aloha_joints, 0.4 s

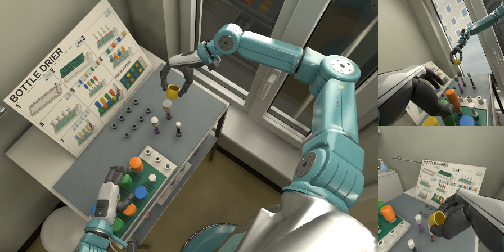R joints 22 69 -19 94 104 -51 5, 484 -360 177, -8 60 -80, 100 9 -3, 31, tips 16 25 124, 21 72 125, 4 70 125. L joints 66 34 -90 106 30 -13 53, 440 -59 155, 2 -60 -80, -58 65 -50, 54, tips 16 -12 125, 21 -82 126, 4 -81 125. Torso joints 318. Base. Camera 216 -3 1035, 18 -31 -93, -85 -53 1
[1.148, 0.600, -1.566, 1.852, 0.529, -0.221, 0.921, 0.57, 0.016, -0.012, 0.125, 0.021, -0.082, 0.126, 0.004, -0.081, 0.125, 0.376, 1.207, -0.326, 1.632, 1.813, -0.883, 0.089, 0.33, 0.016, 0.025, 0.124, 0.021, 0.072, 0.125, 0.004, 0.070, 0.125, 0.318, 0.000, 0.000, 0.000]

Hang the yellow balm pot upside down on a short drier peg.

[1.133, 0.605, -1.584, 1.633, 0.570, 0.257, 0.945, 0.57, 0.016, -0.012, 0.125, 0.021, -0.082, 0.126, 0.004, -0.081, 0.125, 0.439, 1.051, -0.384, 1.697, 1.785, -0.804, 0.387, 0.18, 0.016, 0.032, 0.123, 0.020, 0.066, 0.124, 0.005, 0.069, 0.125, 0.318, 0.000, 0.000, 0.000]
